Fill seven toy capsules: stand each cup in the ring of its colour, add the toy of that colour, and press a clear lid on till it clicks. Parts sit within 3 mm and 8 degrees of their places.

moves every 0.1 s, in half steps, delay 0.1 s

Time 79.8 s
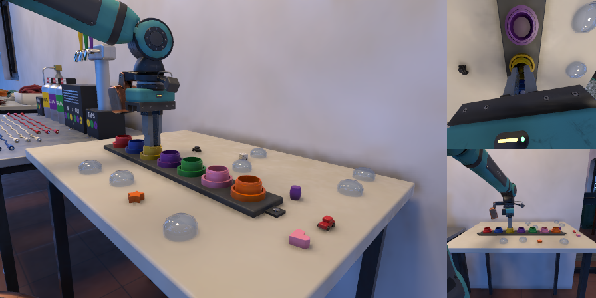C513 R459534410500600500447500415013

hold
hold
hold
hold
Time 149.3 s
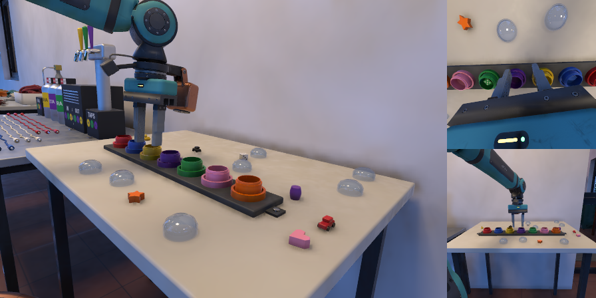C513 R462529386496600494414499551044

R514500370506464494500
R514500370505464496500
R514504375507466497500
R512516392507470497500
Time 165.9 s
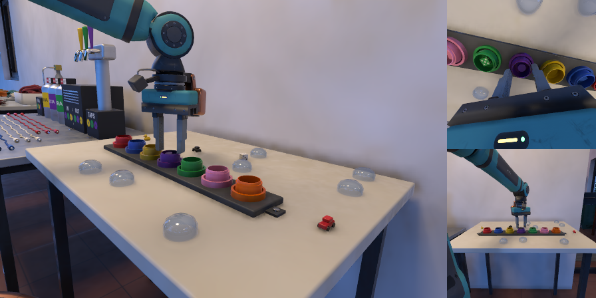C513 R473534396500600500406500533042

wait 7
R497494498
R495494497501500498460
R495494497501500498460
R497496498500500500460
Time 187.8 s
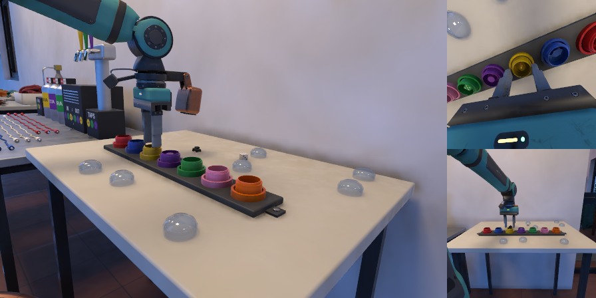C513 R460534409500600500441500580042

R562474491500522500500
R598480486500532500500
R626490483498540499500
R640496481498544499500
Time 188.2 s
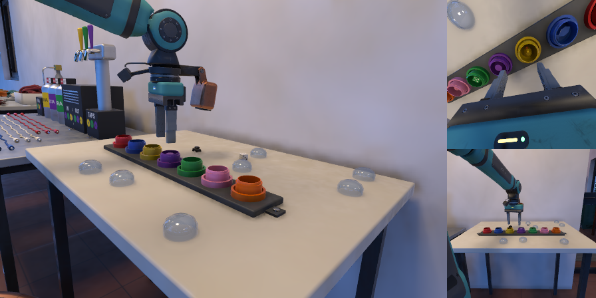C513 R470530408500600501451499587063

R644498478498544499500
R644498478500544500500
R644498478501544498500
R644498478499544497500
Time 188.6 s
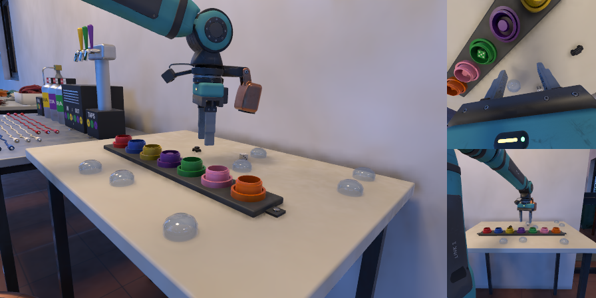C513 R495530405499600500475500597063

R644498478499546497500
R643498480498544499500
R643498480500544500500
R643498480500544500500
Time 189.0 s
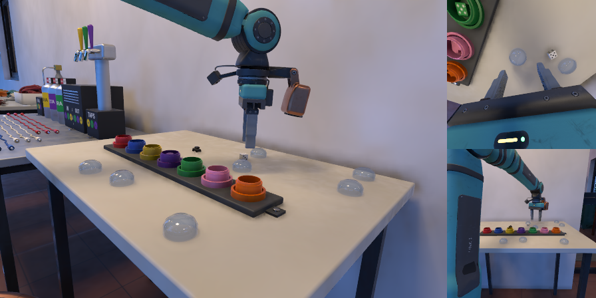C513 R522530401499600500504500600063

R643498480499546497500
R641496479499544497500
R641496479498544499500
R641498479500544500500
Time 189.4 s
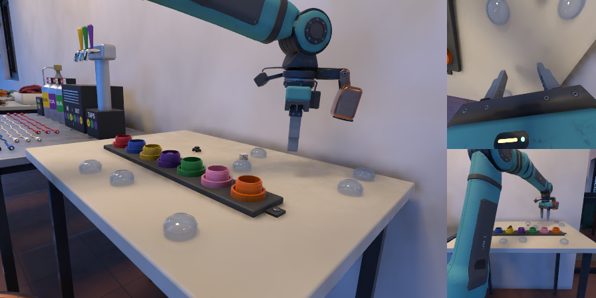C513 R546530398500600500530500595063

R643498480500544500500
R640500481499544497500
R628506482499540497500
R608516486499536497500
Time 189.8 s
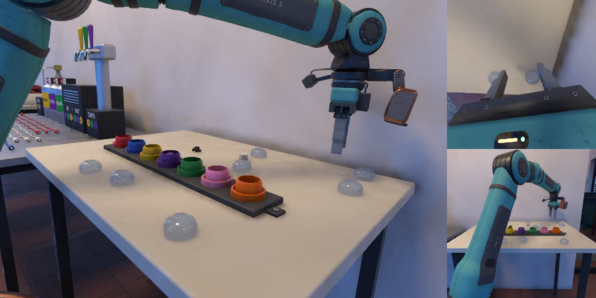C513 R568530395500600500551500586063

R572524490500524500500
R538526494
R511518498
hold
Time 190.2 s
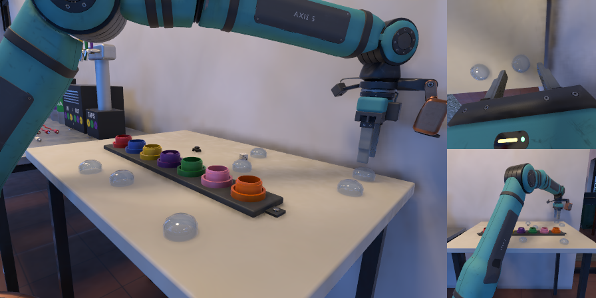C513 R580534393499600500562500579063

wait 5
R496496499
hold
hold
R497504498
R498514496
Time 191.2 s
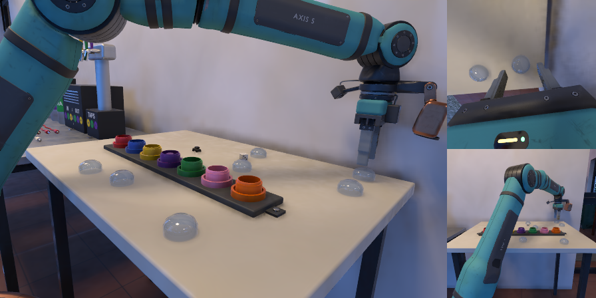C513 R580535394500600500562500579063

R498530496
R498540496
R497538498
R498528499
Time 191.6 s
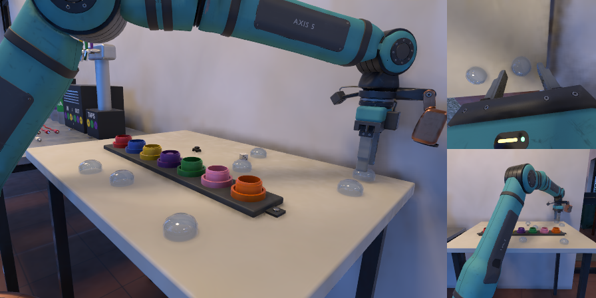C513 R580541393500600500562500579063

hold
R497504501500502500478
R497500501
hold
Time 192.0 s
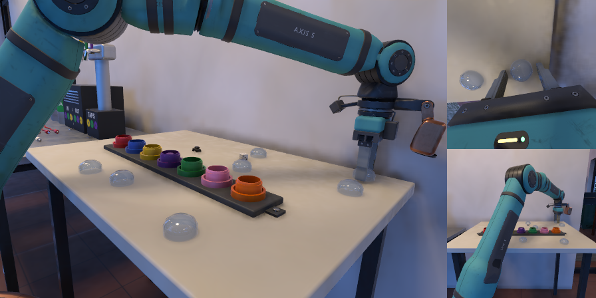C513 R580544393500600500562500578044

hold
R498496499
R498484499501498498500
R495466497
R484436492500494500500
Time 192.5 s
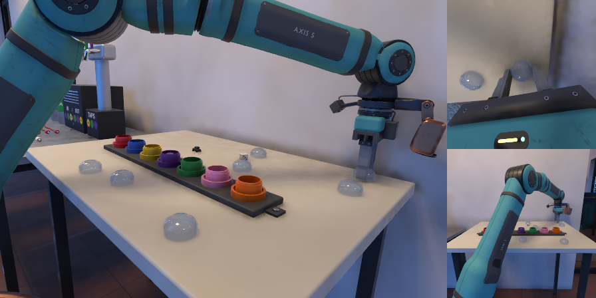C513 R580542393500600500562500579043

R470412484500490500500
R444408472500488500500
R420418458500488500500
R399444447500486500500
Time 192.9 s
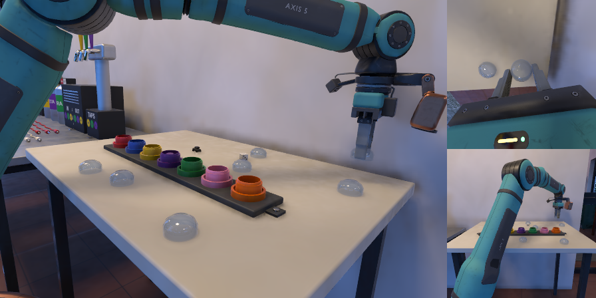C513 R572529389500600500557500582043

R389466440500486500500
R384484437500486500500
R382492436500486500500
R381496437500486500500
